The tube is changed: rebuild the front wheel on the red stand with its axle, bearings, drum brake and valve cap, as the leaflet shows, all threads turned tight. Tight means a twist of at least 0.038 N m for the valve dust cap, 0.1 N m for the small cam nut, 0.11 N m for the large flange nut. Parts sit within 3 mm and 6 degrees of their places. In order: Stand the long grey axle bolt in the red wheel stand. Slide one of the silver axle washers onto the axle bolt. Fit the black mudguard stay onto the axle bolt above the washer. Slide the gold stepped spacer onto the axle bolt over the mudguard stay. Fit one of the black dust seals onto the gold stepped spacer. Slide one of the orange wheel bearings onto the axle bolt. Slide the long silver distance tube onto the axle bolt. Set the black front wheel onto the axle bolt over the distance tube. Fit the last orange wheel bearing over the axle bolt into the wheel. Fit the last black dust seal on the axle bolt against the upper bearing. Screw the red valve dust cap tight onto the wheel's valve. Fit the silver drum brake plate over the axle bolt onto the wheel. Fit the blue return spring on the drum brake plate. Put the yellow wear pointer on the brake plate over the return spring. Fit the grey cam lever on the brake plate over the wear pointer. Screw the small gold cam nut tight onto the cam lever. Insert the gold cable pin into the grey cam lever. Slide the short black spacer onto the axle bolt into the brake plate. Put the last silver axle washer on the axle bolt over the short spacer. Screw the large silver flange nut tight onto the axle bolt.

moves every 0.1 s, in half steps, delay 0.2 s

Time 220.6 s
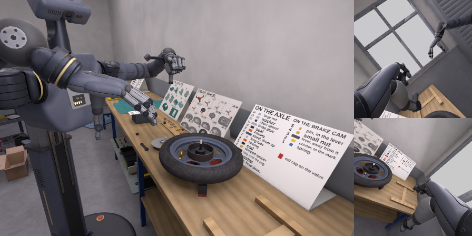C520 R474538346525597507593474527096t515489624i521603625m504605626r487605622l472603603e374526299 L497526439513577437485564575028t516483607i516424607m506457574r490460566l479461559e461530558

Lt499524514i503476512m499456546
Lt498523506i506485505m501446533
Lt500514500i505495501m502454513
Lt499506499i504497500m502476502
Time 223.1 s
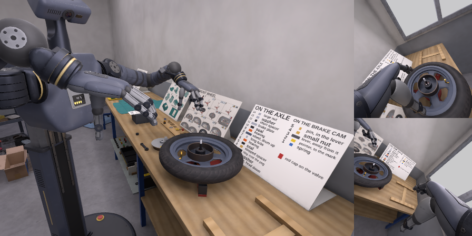C520 R474538346525597507593474527096t515489624i521603625m504605626r487605622l472603603e374525299 L518566466502597475420516558096t515513623i524395624m506394625r490460566l479461559e456549557

L524556598516440512500e470528506
L518550600514442510500e470524504
L510544598514444508500e470520506
L504538594514448506500e472516506
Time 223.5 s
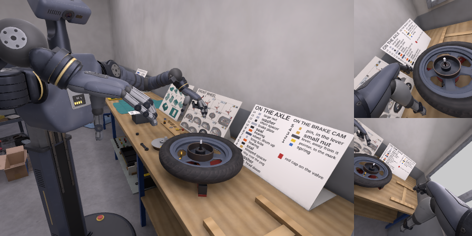C520 R474538346525597507593474527096t515489624i521603625m504605626r487605622l472603603e374525299 L524579487499599486402502518096t515513623i524395624m506394625r490460566l479461559e449555558

L500530586512452504500e474512506
L496524578512456502500e476508506
L494518566512464500500
L494512554510472500500
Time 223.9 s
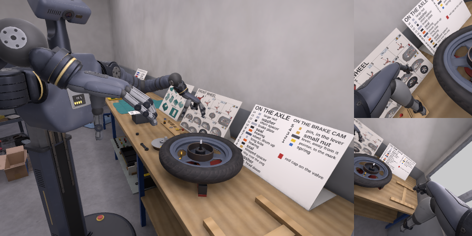C520 R474538346525597507593474527096t515489624i521603625m504605626r487605622l472603603e374525299 L525587508499600494402498479096t515513623i524395624m506394625r490460566l479461559e443558560

L494508540506480500500
L496506524504486500500
L498502510
hold
